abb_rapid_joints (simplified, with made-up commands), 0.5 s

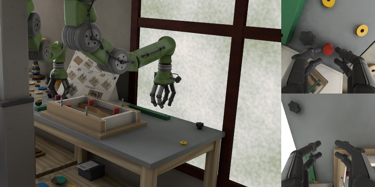R joints 0 3 43 58 134 129 -46, 540 -200 894, 0 0 -100, -100 0 0, 36, tips 18 -26 146, 18 26 147, -18 26 146, -18 -26 146. L joints 37 20 11 59 145 109 48, 470 487 806, 0 0 -100, -50 86 0, 35, tips 18 25 147, 18 -26 147, -18 -25 147, -18 25 147. Torso joints 790. Base. Camera -701 -1202 1333, 71 66 -24, 68 -73 4
T_ROB_R: MoveAbsJ [0.4,2.5,42.6,57.5,133.9,128.7,-46.3], v10, fine, tool0;
T_ROB_R: g_MoveTo 35.9;
T_ROB_R: Set_thumb [18.1,-25.9,146.4];
T_ROB_R: Set_index [18.4,26.0,146.7];
T_ROB_R: Set_middle [-18.4,26.4,146.3];
T_ROB_R: Set_ring [-18.4,-26.3,146.5];
T_ROB_L: MoveAbsJ [36.7,20.3,10.9,59.3,144.7,109.5,48.2], v10, fine, tool0;
T_ROB_L: g_MoveTo 34.9;
T_ROB_L: Set_thumb [18.4,25.3,147.2];
T_ROB_L: Set_index [18.4,-25.6,146.9];
T_ROB_L: Set_middle [-18.4,-25.1,146.7];
T_ROB_L: Set_ring [-18.4,25.1,147.0];
Set_torso [789.6];
Set_base [0.0,0.0,0.0];

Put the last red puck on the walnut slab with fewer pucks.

T_ROB_R: g_MoveTo 36.4;
T_ROB_R: Set_thumb [18.1,-26.2,146.5];
T_ROB_R: Set_index [18.4,26.1,146.6];
T_ROB_R: Set_middle [-18.4,26.8,146.4];
T_ROB_R: Set_ring [-18.4,-26.6,146.6];
T_ROB_L: MoveAbsJ [36.7,20.7,10.2,58.6,145.5,108.0,49.0], v20, fine, tool0;
T_ROB_L: g_MoveTo 9.6;
T_ROB_L: Set_thumb [18.4,19.2,146.2];
T_ROB_L: Set_index [18.4,-20.3,146.1];
T_ROB_L: Set_middle [-18.4,-16.1,146.7];
T_ROB_L: Set_ring [-18.4,15.2,146.1];
Set_base [0.0,-0.1,0.0];
